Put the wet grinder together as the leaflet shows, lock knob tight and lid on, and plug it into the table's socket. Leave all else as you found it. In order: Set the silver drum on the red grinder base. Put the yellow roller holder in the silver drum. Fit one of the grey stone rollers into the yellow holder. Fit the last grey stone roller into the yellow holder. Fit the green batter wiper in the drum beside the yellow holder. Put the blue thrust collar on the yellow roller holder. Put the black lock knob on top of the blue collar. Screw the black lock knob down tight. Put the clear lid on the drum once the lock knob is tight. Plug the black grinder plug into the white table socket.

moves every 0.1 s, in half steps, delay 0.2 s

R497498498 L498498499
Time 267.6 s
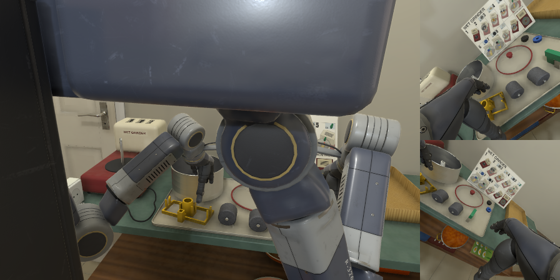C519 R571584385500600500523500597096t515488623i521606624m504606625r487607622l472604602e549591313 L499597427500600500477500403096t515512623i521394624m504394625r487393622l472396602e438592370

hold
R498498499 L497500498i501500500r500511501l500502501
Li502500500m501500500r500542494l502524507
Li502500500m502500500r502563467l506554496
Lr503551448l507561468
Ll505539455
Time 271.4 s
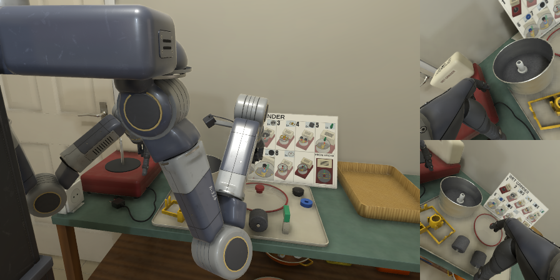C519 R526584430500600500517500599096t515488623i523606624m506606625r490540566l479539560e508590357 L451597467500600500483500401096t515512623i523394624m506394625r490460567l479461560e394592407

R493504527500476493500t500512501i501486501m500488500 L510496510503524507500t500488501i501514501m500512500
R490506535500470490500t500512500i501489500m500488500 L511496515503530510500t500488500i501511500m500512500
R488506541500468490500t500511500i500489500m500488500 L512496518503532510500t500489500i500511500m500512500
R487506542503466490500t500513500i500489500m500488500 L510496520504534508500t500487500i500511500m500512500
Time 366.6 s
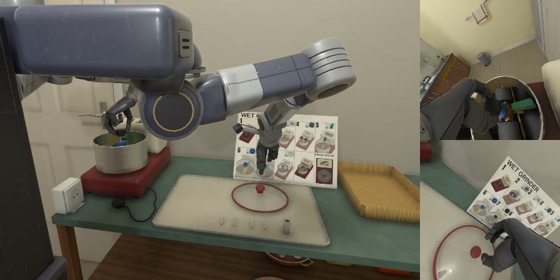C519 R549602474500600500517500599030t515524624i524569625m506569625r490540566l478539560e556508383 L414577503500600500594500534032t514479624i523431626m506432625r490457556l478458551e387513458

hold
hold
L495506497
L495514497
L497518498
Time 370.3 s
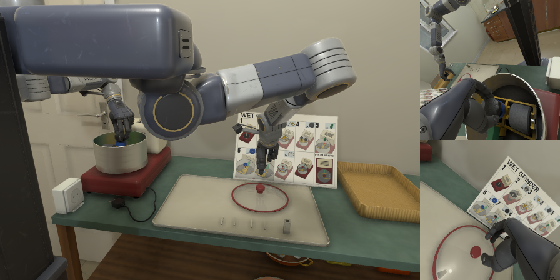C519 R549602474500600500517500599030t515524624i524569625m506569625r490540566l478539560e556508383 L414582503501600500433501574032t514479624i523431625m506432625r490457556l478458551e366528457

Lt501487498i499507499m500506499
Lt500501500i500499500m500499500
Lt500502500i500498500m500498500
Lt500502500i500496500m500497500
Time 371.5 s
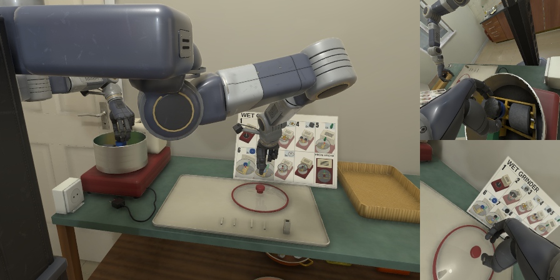C519 R549602474500600500517500599030t515524624i524569625m506569625r490540566l478539560e556508383 L414582503500600500433500574054t515489625i523419626m506420626r490460563l479461556e366528458

L496498499500476500500t500499500
L497500498500452500500r500500501l501500502e440506484
L497500498501426498500r500500501
L495498497501408498500e394506459
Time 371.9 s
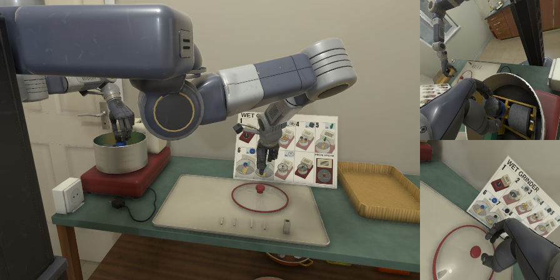C519 R549602474500600500517500599030t515524624i524569625m506569625r490540566l478539560e556508383 L414582503499600500424500565053t515488624i523419626m507420626r490460565l478461558e364529457

L496496495501400498500
L498498496501398498500
L501498498501406498500e436472459
Re499502504 L501498498501414498500e460438474
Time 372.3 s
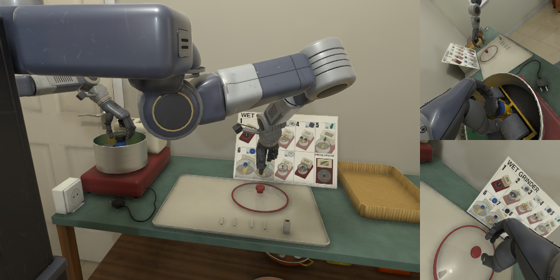C519 R548601474500600500517500599030t515524624i524569625m506569625r490540566l478539560e556508383 L414582503499600500400499492053t515487624i523419626m507420626r490460566l479461560e338529445

L501498498501422498500
L500498497500432497500e500422493
L500498497500438497500
L500498497500438500500e523444506
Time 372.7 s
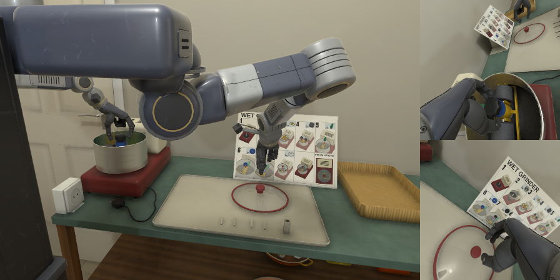C519 R549602474500600500517500599030t515524624i524569625m506569625r490540566l478539560e556508383 L414582503500600500422500438053t515487624i523419626m507420626r490460566l479461560e333514441

L501500498500438500500e519484511
L501500498498436499500e518508516
L498498499498432499500
L500498500500422500500
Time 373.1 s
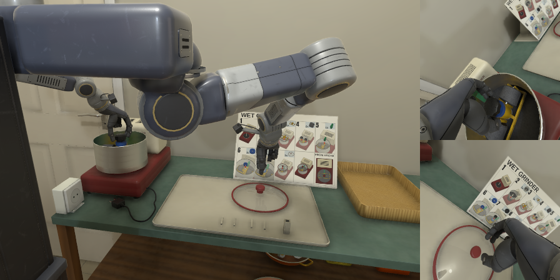C519 R549602474500600500517500599030t515524624i524569625m506569625r490540566l478539560e556508383 L414582503499600500452500412053t515487624i523419626m507420626r490460566l479461560e336506442

L500498500502410501500e568492539
L501498498502402501500
L498498499500398500500e589508541
L498500499500396500500
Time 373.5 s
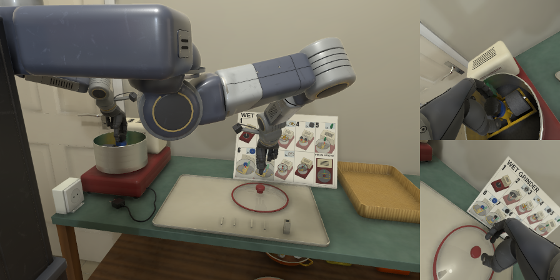C519 R549601474500600500517500599030t515524624i524569625m506569625r490540566l478539560e556508383 L414582503500600500512500401053t515487624i523419626m507420626r490460566l479461560e345506448

L497500498500396500500e591524531
L498500496500396500500
L498500496500396500500e588532518
L500500497498398499500
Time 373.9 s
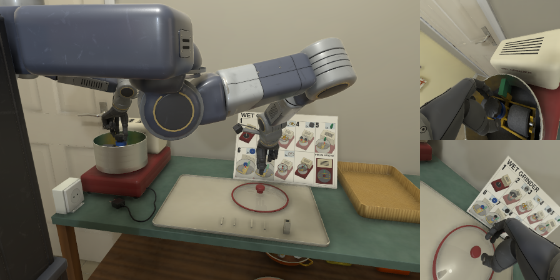C519 R549602474500600500517500599030t515524624i524569625m506569625r490540566l478539560e556508383 L414582504500600501579500438053t515487624i523419626m507420626r490460566l479461560e363509456

L500500497498400499500
L498502496500414500500
L495500497500434500500e552514500
L497498498500462500500
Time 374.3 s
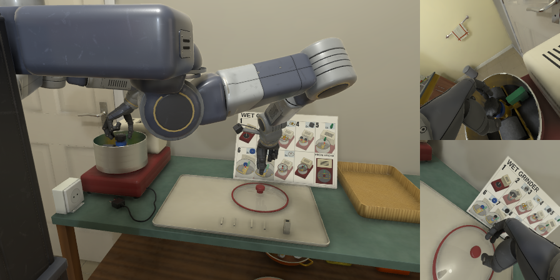C519 R549602474500600500517500599030t515524624i524569625m506569625r490540566l478539560e556508383 L414582503500600500599500510053t515487624i523419626m507420626r490460566l479461560e380517459

hold
hold
L497500498
hold
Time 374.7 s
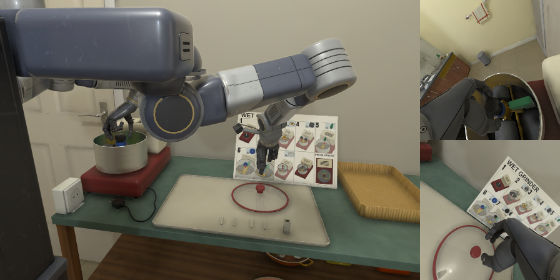C519 R549602474500600500517500599030t515524624i524569625m506569625r490540566l478539560e556508382 L414582503500600500594500534053t515487624i523419626m507420626r490460566l479461560e386519459

hold
L497500498
L495502497
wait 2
L498498499t500498500i501502500m500503500
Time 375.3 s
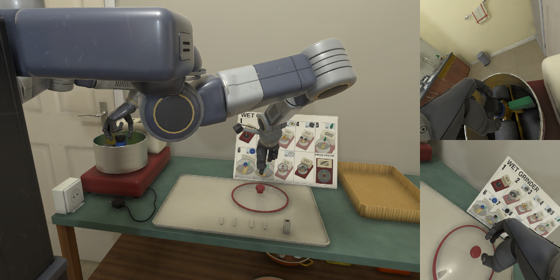C519 R549602474500600500517500599030t515524624i524569625m506569625r490540566l478539560e556508383 L414582503500600500594500533053t515487624i523419626m507420626r490460566l479461560e386519459

L498496499t500495500i501505500m500505500
L500496497i500505500m500505500
Lt500495500i500506500m500505500
Lt500496500i500506500m500505500
L497500498498502499500t500496500i500506500m500505500
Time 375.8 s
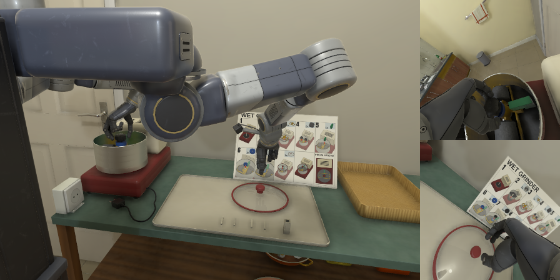C519 R549602474500600500517500599030t515524624i524569625m506569625r490540566l478539560e556508383 L414582503500600500594500533044t515483624i524424626m507424626r490460566l479461560e386519459

L497500498498522499500t500496500i500503500m500501500
L497500498501548498500t500499499m500501499
L498498499501576498500t501483496i499510498m499509497r500500498l500500499e456470500
L498498499500594500500t503466489i498519495m499517494r500500497l500500497
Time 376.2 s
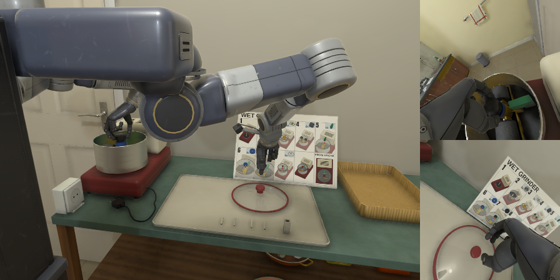C519 R549602474500600500517500599030t515524624i524569625m506569625r490540566l478539560e556508383 L414582503500600499596500527037t515480625i524428626m507428626r490460566l479461560e385518459

L497498498500602500500t505456482i497525492m499523491e433460491
L497498498501602498500r500500497l501500497
L497498498501602498500t505456481i497525492m499523491r500500497l501499498e422468481
L498498499500602500500l501499498
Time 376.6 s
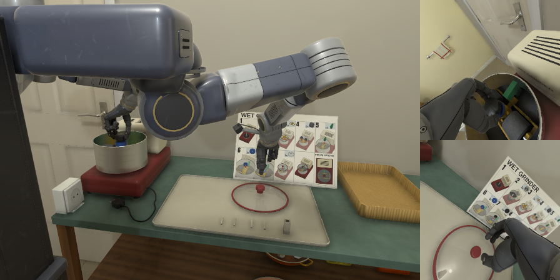C519 R549602474500600500517500599030t515524624i524569625m506569625r490540566l478539560e556508383 L414582503500600499592500461033t515478624i524430626m506429625r490460564l479461557e372511458

L498498499500602500500r500500497l500500498e416480469
L498498496501602498500
L498500496501600498500t505456480r500499497l500500498e417498461
L498500496500598500500
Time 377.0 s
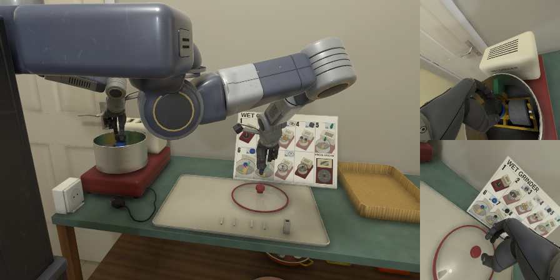C519 R549602474500600500517500599030t515524624i524569625m506569625r490540566l478539560e556508383 L414582503500600499538499408033t515478624i525431626m504430625r490460561l479460555e354505452

L498498496498586499500e446510469
L500500497500572497500t504456480i496525491m501523490r499499498l500499498e466506478
L498498499500564497500
L498498499501562498500
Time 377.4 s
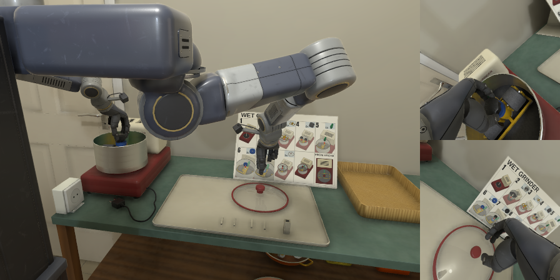C519 R549602474500600500517500599030t515524624i524569625m506569625r490540566l478539560e556508383 L414582503500600499461499408032t516477624i525430626m504429625r490459558l479460553e337505443

L498498499501562498500
L498498499500564500500t504460484i497522493m499521492r500498499l500499499e486592502
L498498499500568500500t502468489i497518495m499517494
L498498499500576500500
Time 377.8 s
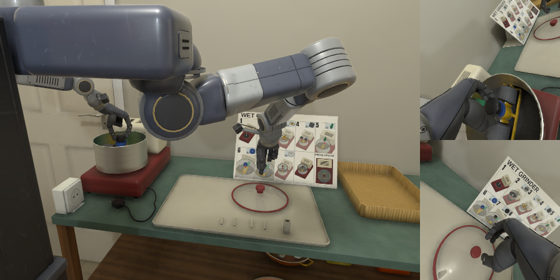C519 R549601474500600500517500599030t515524624i524569625m506569625r490540566l478539560e556508383 L414582503500600500427500431033t515477624i524430626m506429625r490458556l478459551e333513441

L500498497502586501500t503466488i497519494m500518493
L498498499502594501500t503462485i497522493m500520492e563530540
L498498499500602500500t504458482i497524492m499522491
L498498499500604500500t505456480i496525491m499523490e606496554
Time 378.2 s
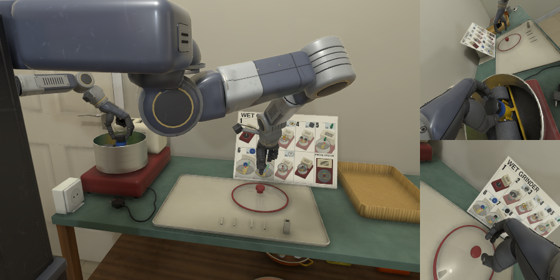C519 R549602474500600500517500599030t515524624i524569625m506569625r490540566l478539560e556508383 L414582503500600500400500490033t515478624i524430626m506429626r490456555l478458550e340530446

L500498497500600500500l500500501
L500498497502584501500
L500498497502564501500
L500496497502536501500
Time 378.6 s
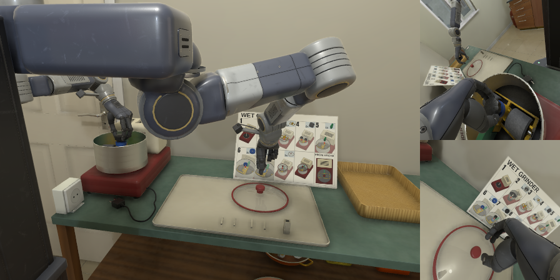C519 R549601474500600500517500599030t515524624i524569625m506569625r490540566l478539560e556508383 L414582503501600499416501554033t515477624i524430626m507429626r490456555l478458550e357530455

hold
hold
Lt503465488i498519494m499518493
Lt501488497i499507498m499506498
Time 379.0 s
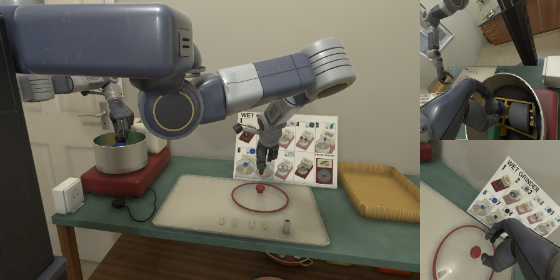C519 R549602474500600500517500599030t515524624i524569625m506569625r490540566l478539560e556508383 L414582503501600499436501577033t515478624i524430626m507429626r490456556l478458551e368529458

Lt500501500i500499500m500499500
Lt500502500i499498500m500498500
Lt500502500i499497500m501497500
Lt500503500i499496500m500496500
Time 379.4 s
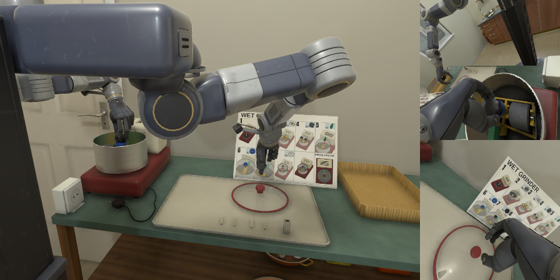C519 R549601474500600500517500599030t515524624i524569625m506569625r490540566l478539560e556508383 L414582503500600500436500577037t515480624i524429626m507428626r490456556l478458551e368528458

Lt500510499i500489499m500490499r500502504l501502503
Lt500508500i500492500m499493500r500503506l500501503
Lt500504500i500496500r500501504l500501504
Lm499500500r500501505
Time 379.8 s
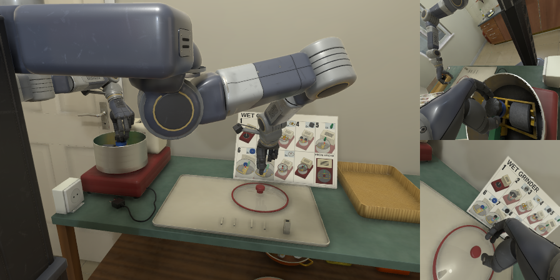C519 R549602474500600500517500599030t515524624i524569625m506569625r490540566l478539560e556508383 L414582503500600500436500577046t515484624i523423626m507423626r490457556l478458552e369528458

Lt500498500r500501505l501502504
L498502496
L498502496500496500500r500500502l501501503
L497500498500476500500r500500501e472500495
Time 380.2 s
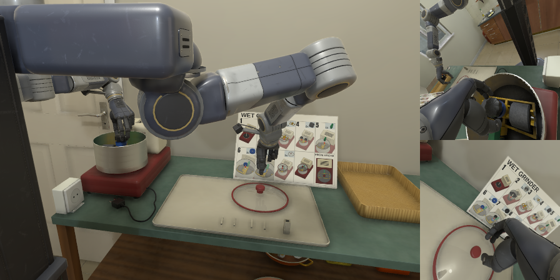C519 R549602474500600500517500599030t515524624i524569625m506569625r490540566l478539560e556508383 L414582503500600500436500577054t515488624i523419626m506419625r490459563l478460556e369528458

L497500498500452500500
L495500497500426500500l500500501
L495498497501406498500e390516458
L497498498501398498500e394500452
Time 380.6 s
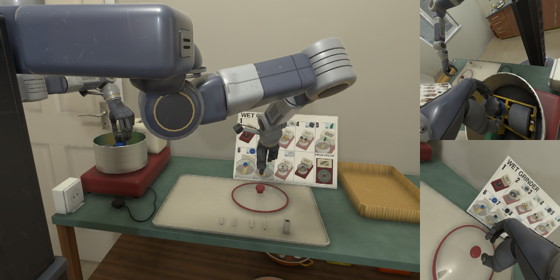C519 R549602474500600500517500599030t515524624i524569625m506569625r490540566l478539560e556508383 L414582504499600500418499558053t515487624i523419626m506419625r490460566l479461559e355530454

L498498496501398498500
L501498496501404498500e433478460
L502498497501410498500e452444471
L501498498500420497500
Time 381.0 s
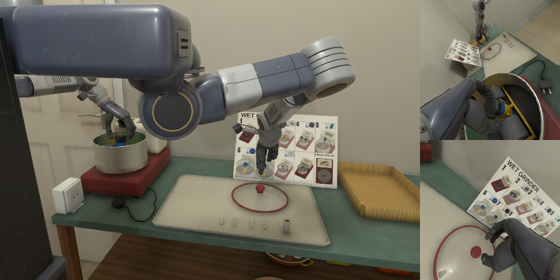C519 R548601474500600500517500599030t515524624i524569625m506569625r490540566l478539560e556508383 L414582503499600500400499495053t515487624i523419626m506419625r490460566l478461560e339530446

L498498499500430497500
L498498499500436500500e512426501
L500498497500438500500
L501498496498438499500e525462510
